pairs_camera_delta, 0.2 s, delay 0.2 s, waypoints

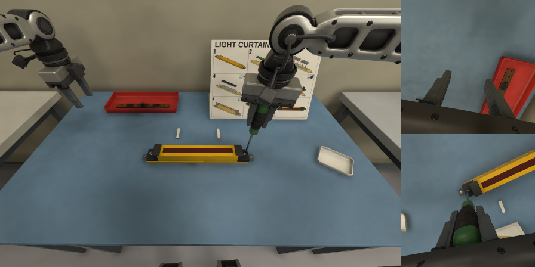R 151 -32 411, 1 66 75, -97 -16 15, 29. L -399 -120 523, 0 66 76, 0 -76 66, 57. Base. Head -2 49. Camera 465, 0 -66 -75

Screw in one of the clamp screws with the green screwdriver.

R: position x=-2 y=+0 z=-1 rotation rx=-0.1 ry=-35.0 rz=-40.0 grip=-10 | L: position x=+0 y=+0 z=+0 rotation rx=-0.4 ry=+0.2 rz=-0.1 | base forward=+0 left=+0 turn_left=+0.0 | head pan=-0.5 tilt=-0.2
